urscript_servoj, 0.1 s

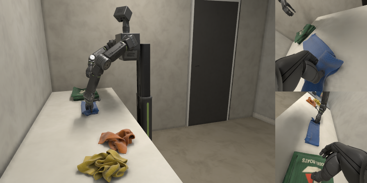R joints 77 90 -108 109 107 -41 -57, 365 -378 1042, -7 -12 -99, 47 87 -14, 52, tips 12 7 104, 18 72 105, 3 72 105, -11 72 103, -23 74 92. L joints 64 28 -138 64 4 25 49, 415 160 816, 0 -1 -100, 1 100 -1, 4, tips 12 -37 100, 13 -53 104, 4 -54 104, -11 -51 103, -24 -51 92. Torso joints 932. Base. Camera 483 1747 1372, -28 -93 -24, -96 29 -2
servoj([1.3423, 1.5626, -1.8822, 1.9042, 1.8645, -0.7171, -0.9963]) # right
rq_move(89) # right
set_thumb([0.012, 0.007, 0.104]) # right
set_index([0.018, 0.072, 0.105]) # right
set_middle([0.003, 0.072, 0.105]) # right
set_ring([-0.011, 0.072, 0.103]) # right
set_little([-0.023, 0.074, 0.092]) # right
servoj([1.1236, 0.4820, -2.4046, 1.1160, 0.0763, 0.4366, 0.8501]) # left
rq_move(243) # left
set_thumb([0.012, -0.037, 0.100]) # left
set_index([0.013, -0.053, 0.104]) # left
set_middle([0.004, -0.054, 0.104]) # left
set_ring([-0.011, -0.051, 0.103]) # left
set_little([-0.024, -0.051, 0.092]) # left
set_torso([0.932])
set_base([0.000, 0.000, 0.0000])

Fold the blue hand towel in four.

servoj([1.3427, 1.5621, -1.8817, 1.9032, 1.8651, -0.7180, -0.9964]) # right
rq_move(88) # right
set_thumb([0.012, 0.006, 0.104]) # right
set_middle([0.003, 0.071, 0.105]) # right
set_little([-0.023, 0.073, 0.091]) # right
servoj([1.1247, 0.4746, -2.4118, 1.1116, 0.0762, 0.4335, 0.8582]) # left
rq_move(255) # left
set_thumb([0.018, -0.065, 0.083]) # left
set_index([0.016, -0.033, 0.096]) # left
set_middle([0.004, -0.043, 0.100]) # left
set_ring([-0.011, -0.049, 0.102]) # left
set_little([-0.023, -0.050, 0.092]) # left
